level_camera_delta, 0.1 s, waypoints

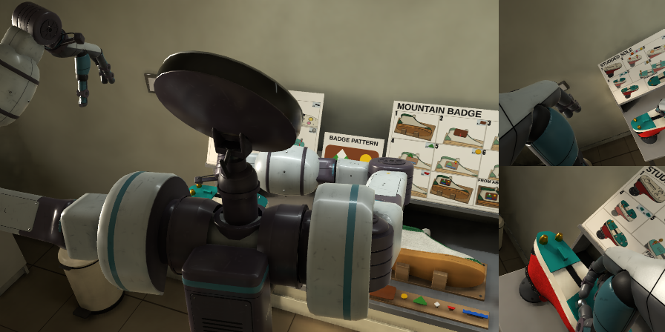R -164 1004 1291, 1 100 0, -7 0 100, 2, tips 19 42 134, 29 72 136, 9 56 92. L -478 535 1241, 0 100 0, -24 0 -97, 119, tips 21 14 152, 30 -130 154, 6 -130 154. Base. Camera 1216, -6 56 83, 99 10 0

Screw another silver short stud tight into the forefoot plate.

R500502500501501501498t507507496i499494496m500500500 L500499499500500500500 B500500500
